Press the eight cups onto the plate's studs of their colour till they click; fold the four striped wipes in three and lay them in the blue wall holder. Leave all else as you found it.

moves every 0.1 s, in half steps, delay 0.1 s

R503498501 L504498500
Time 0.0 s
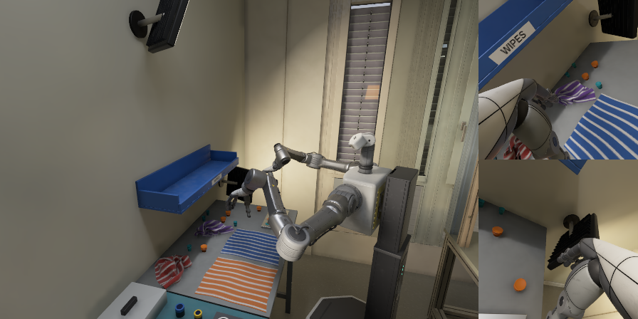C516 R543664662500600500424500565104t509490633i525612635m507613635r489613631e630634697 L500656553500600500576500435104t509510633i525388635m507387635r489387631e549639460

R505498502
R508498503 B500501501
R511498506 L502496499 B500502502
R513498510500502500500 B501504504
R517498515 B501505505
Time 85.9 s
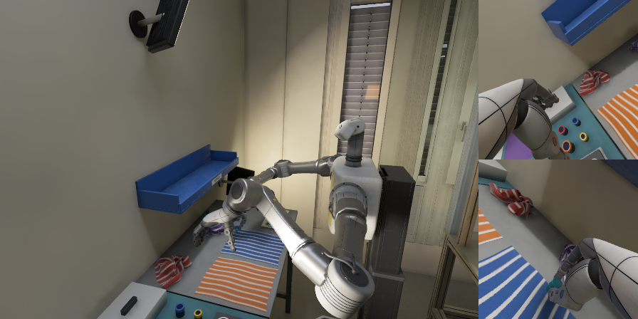C516 R496690575491600500401491505005t516537634i517567635m507549568r489547560e569631650 L481631446500600500595500469104t509510633i525388635m507387635r489387631e562614378

R579488552501500496500t500510497
R580490549t500510497
R579492552499500496500t500510497
R579496552t500510497
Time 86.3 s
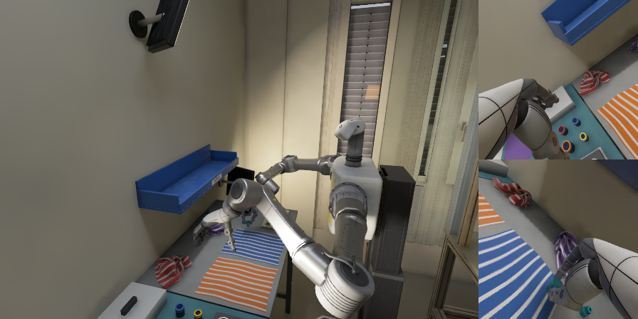C516 R512688586493600500400493505005t516537634i517567635m507549568r489547560e582626661 L481631446500600500595500469104t509510633i525388635m507387635r489387631e562614378

R579498552t500510497
R580500551t500510497
R579500552t500510497
R579500552t500510497
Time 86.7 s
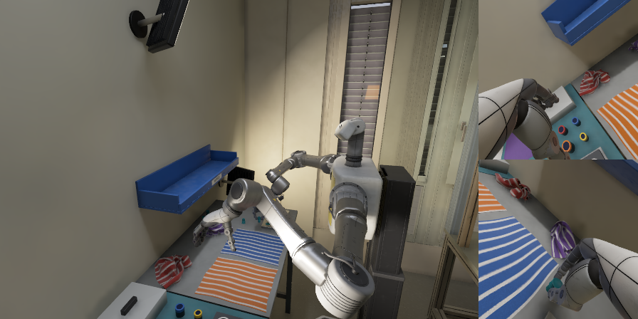C516 R528687596493600500400494505005t516537634i517567635m507549568r489547560e599621670 L481631446500600500595500469104t509510633i525388635m507387635r489387631e562614378

R578498550t500510497
R578498550t500510497
R580500549t500510497
R580500549t500510497
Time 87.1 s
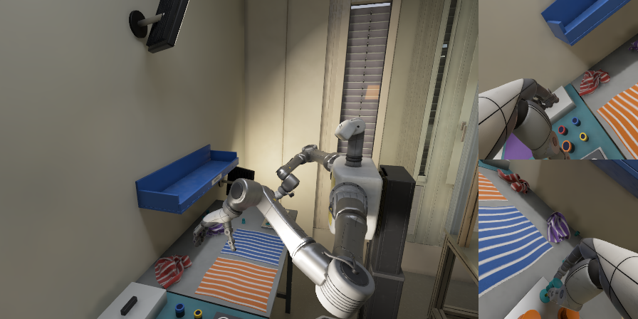C516 R544687606494600500400494505005t516537634i517567635m507549568r489547560e618612676 L481631446500600500595500469104t509510633i525388635m507387635r489387631e562614378

R573502547t500510497
R556512536t500510497
R537522523t499510497
R519526513t499510497
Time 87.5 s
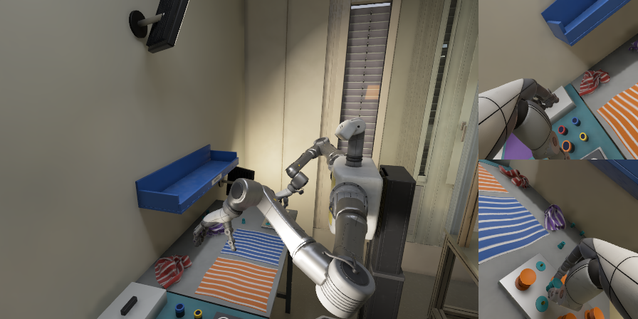C516 R559688616494600500400494505005t516537634i517567635m507549568r489547560e636602677 L481631446500600500595500469104t509510633i525388635m507387635r489387631e562614378

R508524504t499510497
R502518499t499510497
R502512499t500510497
R502506499t500510497
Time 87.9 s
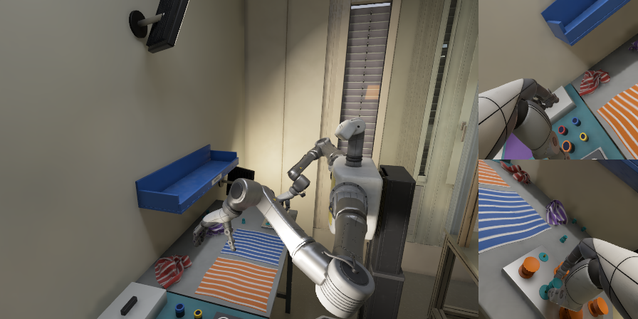C516 R561693617494600500400494505006t516536634i517567635m507549568r489547560e638603677 L481631446500600500595500469104t509510633i525388635m507387635r489387631e561614378

Rt500511497
Rt500511497
Rt500511497
Rt500512496i501490497
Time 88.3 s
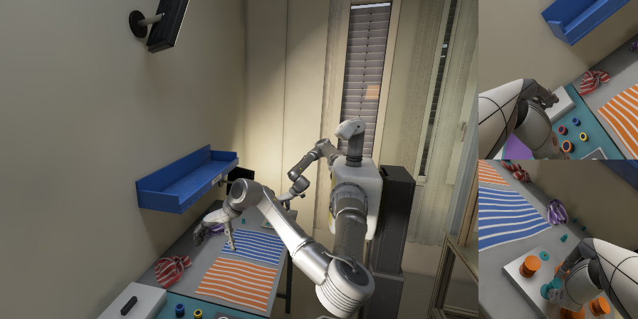C516 R561694617494600500400494505007t516535634i517568635m507549568r489547560e638604677 L481631446500600500595500469104t509510633i525388635m507387635r489387631e562614378

Rt500512496
Rt500512497
Rt500512497
R502500499t500512497
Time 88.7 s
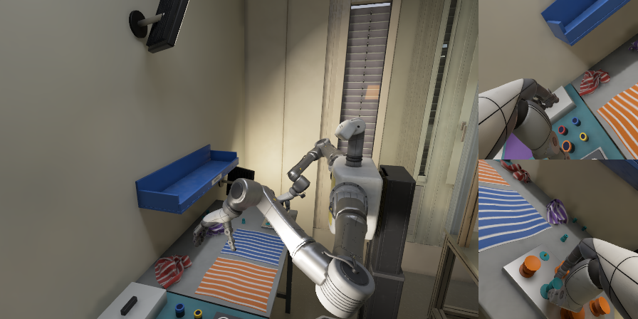C516 R561694617494600500400494505007t516535634i517568635m507549568r489547560e638604677 L481631446500600500595500469104t509510633i525388635m507387635r489387631e562614378

Rt500512496
R500500500t500512496
Rt500512496
R502500499t500512497
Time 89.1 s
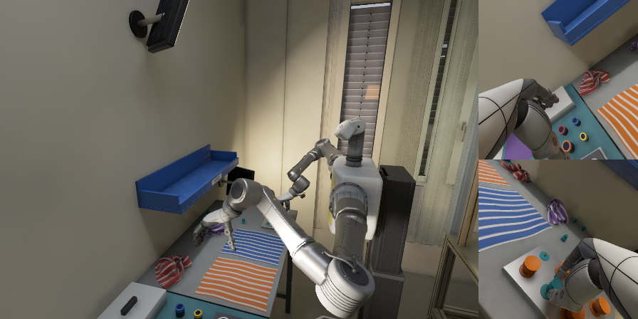C516 R560695617494600500400494505007t516535634i517568635m507549568r489547560e637604677 L481631446500600500595500469104t509510633i525388635m507387635r489387631e562614378

Rt500512497
Rt500516495i502485495
Rt500517495i502484495
R500498500502500499500t501517494
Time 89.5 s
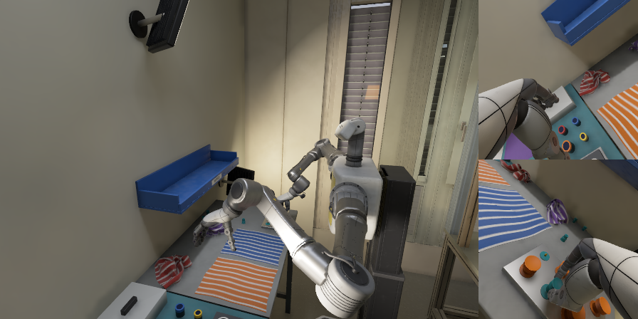C516 R561695617494600500400494505007t516535634i516568635m507549568r489547560e637605677 L481631446500600500595500469104t509510633i525388635m507387635r489387631e562614378

Rt501517494i503484495
Rt500517495
Rt500517495
Rt500517495
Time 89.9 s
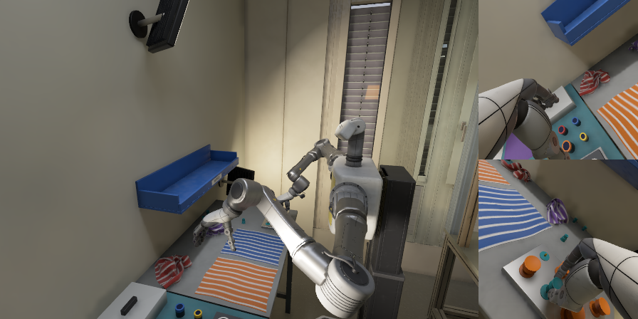C516 R560695617495600500400495505007t516535634i517568635m507549568r489547560e637605677 L481631446500600500595500469104t509510633i525388635m507387635r489387631e562614378

Rt500517495
Rt500517495
R502500499t500517495
R500506500t500517495
R501510502t500517495
R503510501t500517495
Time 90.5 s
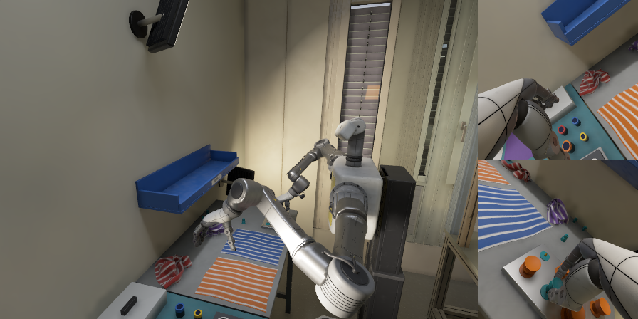C516 R560695617494600501400494505007t516535634i517568635m507549568r489547560e637605677 L481631446500600500595500469104t509510633i525388635m507387635r489387631e562614378

R503510501t500517494
R502510499t500517494
R502510499t500517494
R502510499t500517495
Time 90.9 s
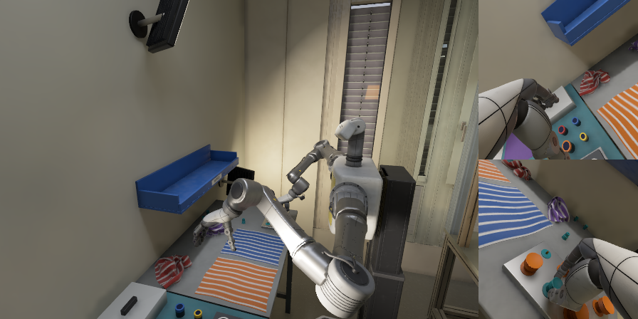C516 R560697617495600500400495505007t516535634i517568635m507549568r489547560e636607677 L481631446500600500595500469104t509510633i525388635m507387635r489387631e562614378

R502510499t500516495
Rt500516495
Rt500517495
R502508499t500517495
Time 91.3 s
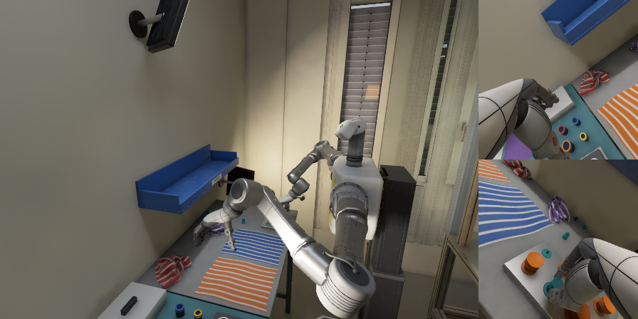C516 R560698617494600501400494505007t516535634i517568635m507549568r489547560e636608677 L481631446500600500595500469104t509510633i525388635m507387635r489387631e561614378

Rt500517495
R502510499t500517495
Rt500517495
Rt500517495
Rt500517495
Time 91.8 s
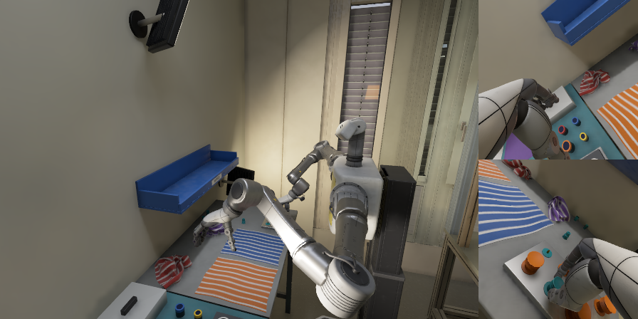C516 R560699617494600501400494505006t516535634i517568635m507549568r489547560e636608677 L481631446500600500595500469104t509510633i525388635m507387635r489387631e561614378

Rt500517495
Rt500517495
R502504499t500517495
R502500499t500517495
R502496499t500517495
R502492499t500517495
R502490499t500517494
R502490499t500517494
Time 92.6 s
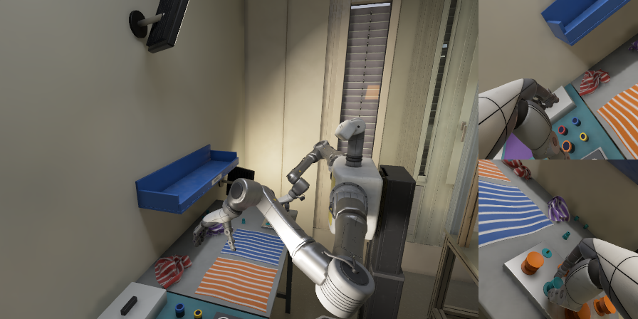C516 R560698617495600500400495505007t516535634i517568635m507549568r489547560e636608677 L481631446500600500595500469104t509510633i525388635m507387635r489387631e561614378

R502492499t501517494
R502496499t500517494
Rt500517494
Rt501517494
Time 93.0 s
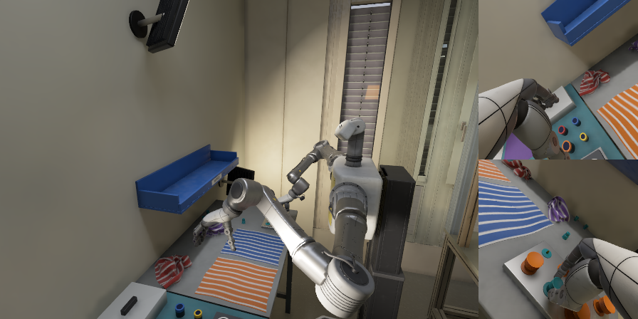C516 R560698617495600500400495505007t516535634i517568635m507549568r489547560e636608677 L481631446500600500595500469104t509510633i525388635m507387635r489387631e562614378

Rt501517495
Rt501517495
Rt501517495
R502496499t500509498i501492498
R502498499t500500499i500499500
Rt500499500i500501500
R502500499
Ri500501500
Rt500500499i500501500
Rt499495499i500505500m500500501
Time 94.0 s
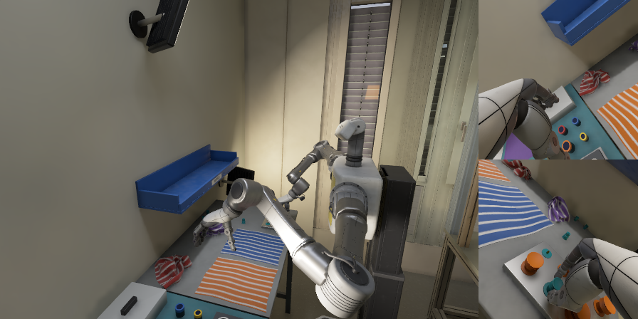C516 R560698617494600501400494505010t516533635i517570635m507549568r489547560e636608677 L481631446500600500595500469104t509510633i525388635m507387635r489387631e562614378

Rt498489499i499508500m500499506r500498505
Ri499508500m500498508r500497507
Rt499495500m500499508r500497507
Ri500501500m500500506r500499505
